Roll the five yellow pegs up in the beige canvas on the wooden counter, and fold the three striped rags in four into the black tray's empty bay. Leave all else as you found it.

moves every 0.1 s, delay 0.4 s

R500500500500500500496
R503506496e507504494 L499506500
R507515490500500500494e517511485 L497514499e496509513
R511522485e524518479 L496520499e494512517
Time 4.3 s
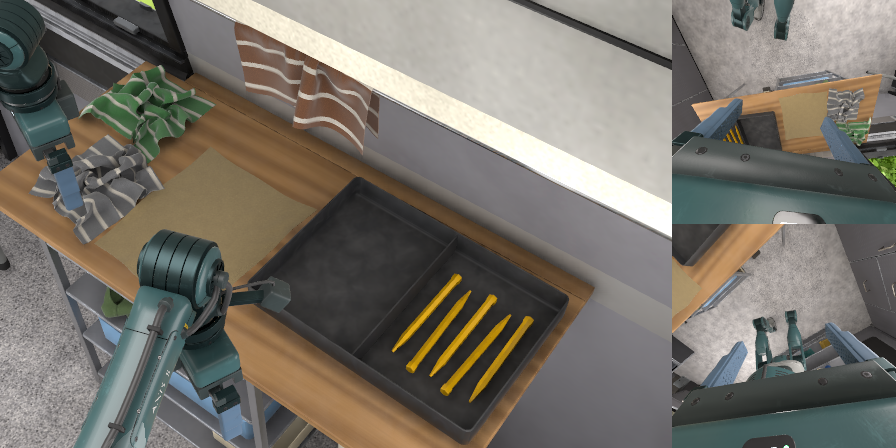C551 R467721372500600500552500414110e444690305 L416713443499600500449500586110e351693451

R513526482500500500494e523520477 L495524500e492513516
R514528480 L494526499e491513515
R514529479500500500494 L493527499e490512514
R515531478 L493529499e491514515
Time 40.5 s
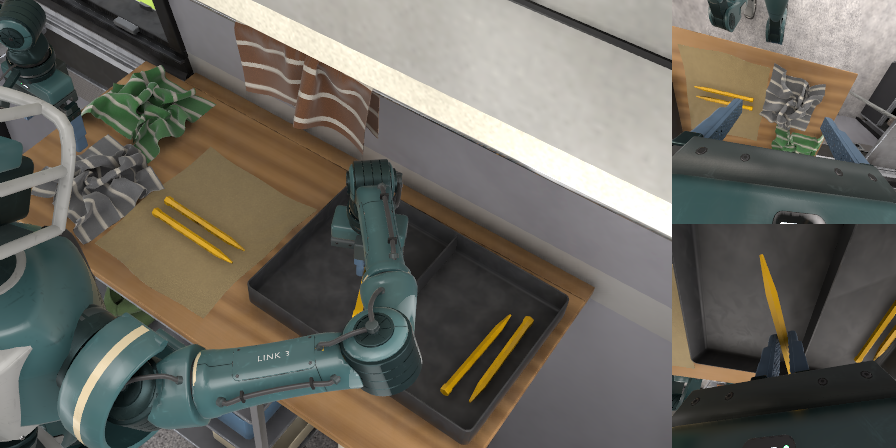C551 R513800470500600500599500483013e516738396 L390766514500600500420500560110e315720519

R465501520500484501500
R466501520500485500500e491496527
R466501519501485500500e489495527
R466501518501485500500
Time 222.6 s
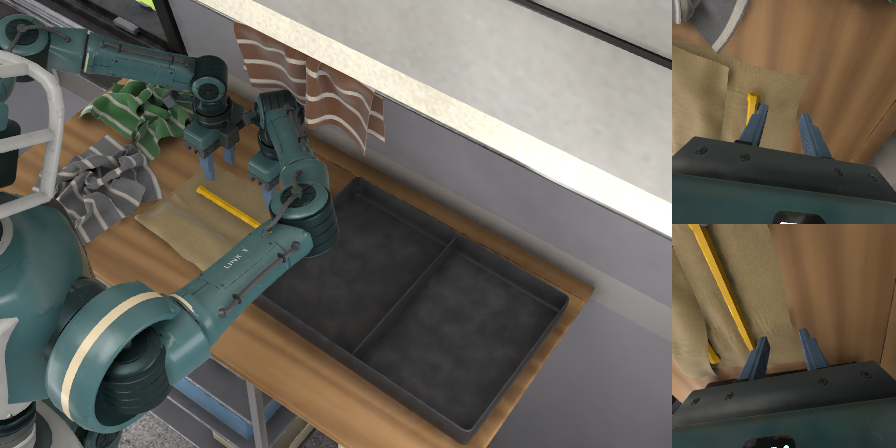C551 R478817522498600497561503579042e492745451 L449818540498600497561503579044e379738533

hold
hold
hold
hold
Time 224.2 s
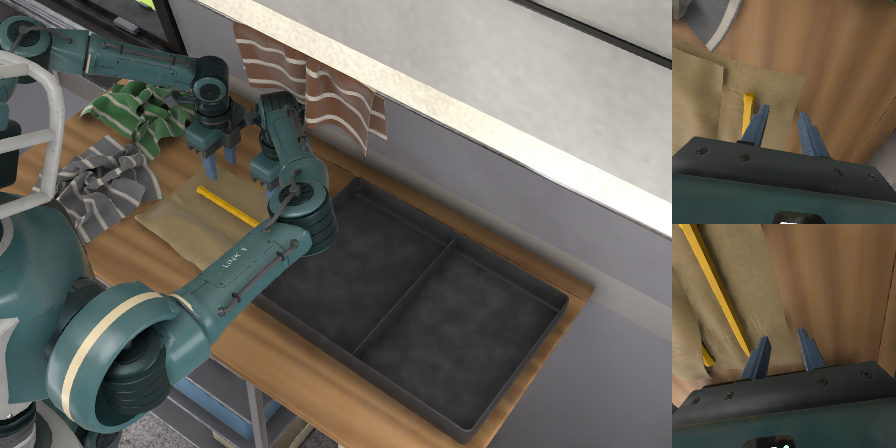C551 R479817522500600499561501580038e491744451 L449818541499600498561502579040e379739533

R489495488504500498500 L492496489
R488497486501500499494 L491497486501500499494e491493502
R486498483499500500500 L488498483500500500500e490492502
R483498481497500502494 L486499480499500501494e493493501
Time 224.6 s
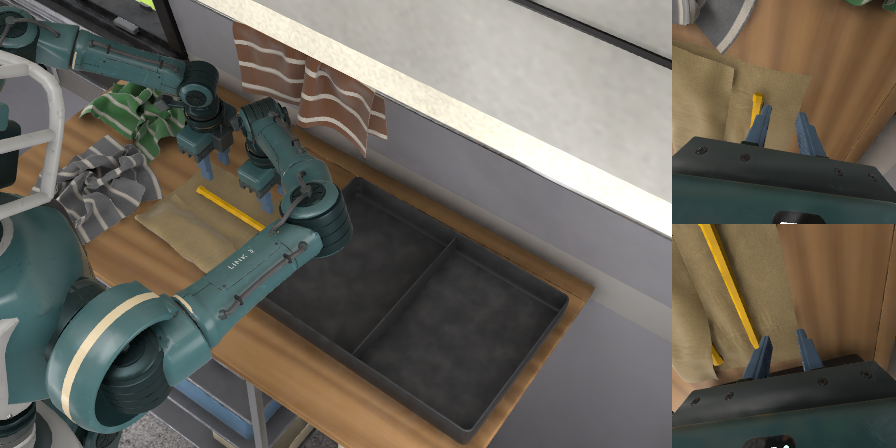C551 R476814519505600506561492579035e496740447 L447815538503600504561495579035e375735534

R482499481497500503500 L486499479498500501500e493495501
R482499481497500503494 L486498478498500501494e492494501
R482499480497500502500 L485499478498500501500
R482499480497500502500 L485500479498500502500
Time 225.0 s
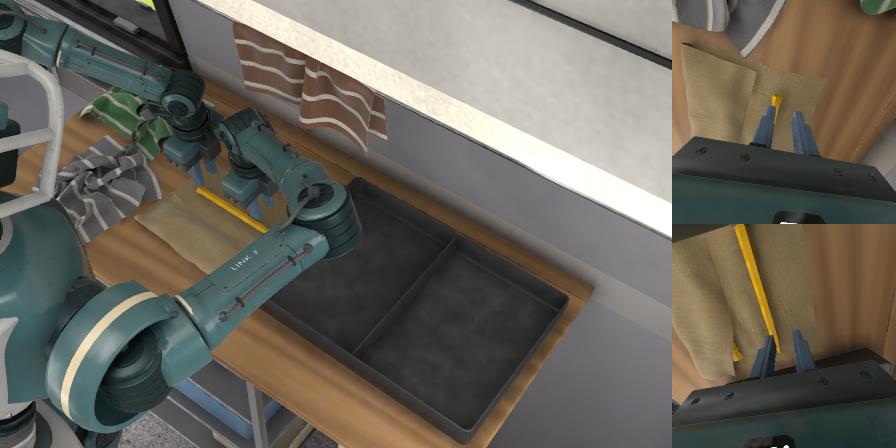C551 R469813512507599509560489579020e499736444 L442814531504600506561492579019e371732535

R482501481497500502500 L486501480498500502500
R482502481497500502497 L487503480498500502497
R486504485498500502500e500500500 L490504484498500502500
R491506490498500502500e499499501 L493506490498500501500
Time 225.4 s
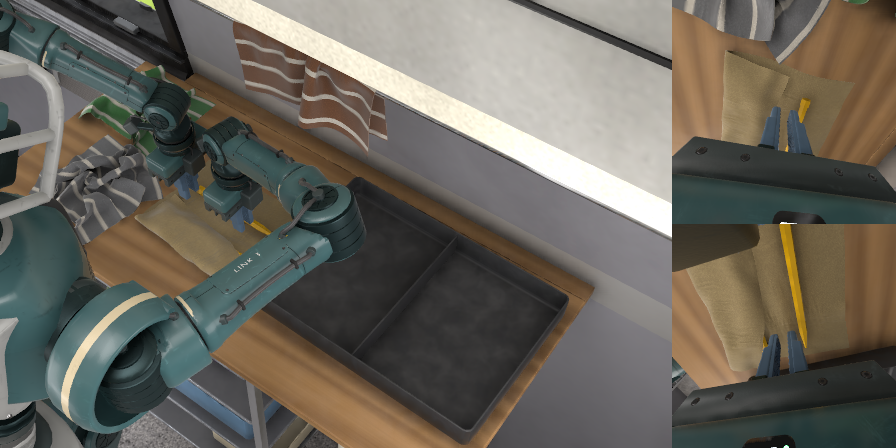C551 R463812504504600505561494579012e500735442 L437813523503600504561495579012e367730536

R495511495e499505502 L496511495
R498514498e500508501 L499515498
R500510499 L500511499
hold
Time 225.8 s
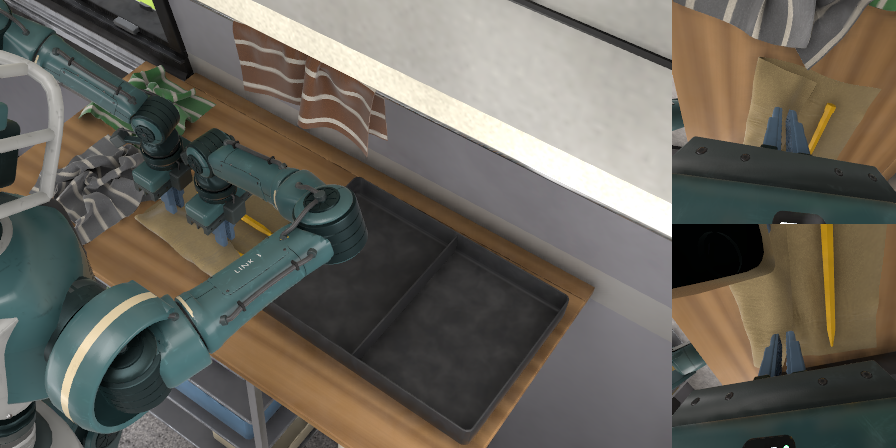C551 R455814496501600501561499579008e501735441 L431814514500600501561499579007e366730536

hold
hold
R500501501
L500501501
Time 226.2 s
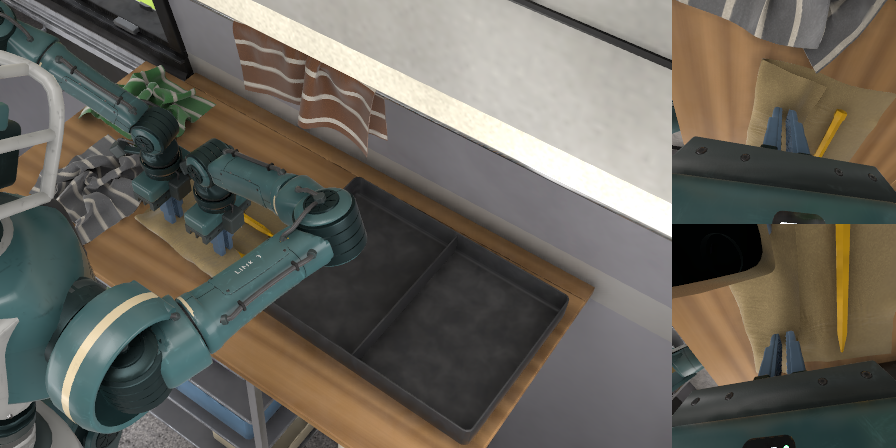C551 R454818495500600500561500579008e501737442 L430819513500600500561500579007e366732536

R500502500 L500502501
L500502500
R500502500 L500502499
R500502500 L500502500
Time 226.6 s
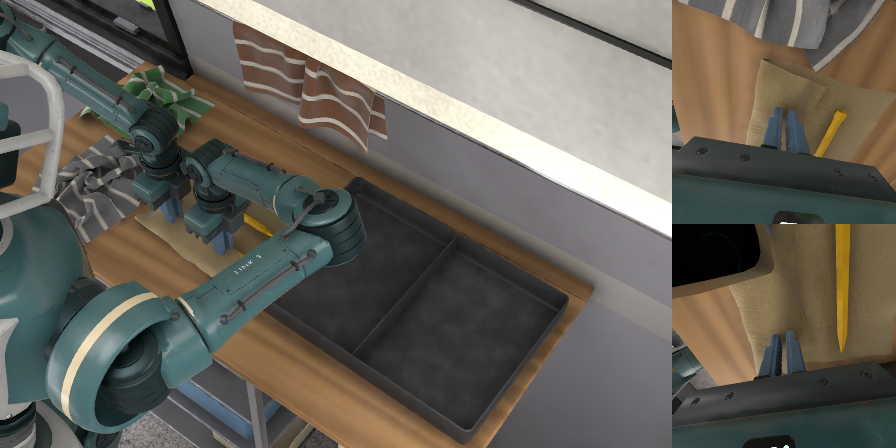C551 R454818495500600500561500579008e501738442 L430819513500600500561500579007e366732536

R500502500 L500502500
R500502500
hold
R500503500
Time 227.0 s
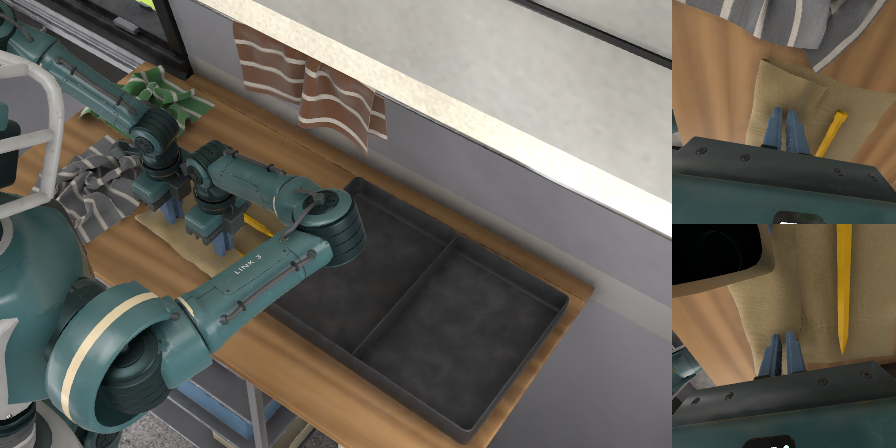C551 R454819495500600500561500579008e501738442 L430820513500600500561500579007e366733536

hold
hold
hold
R499502499
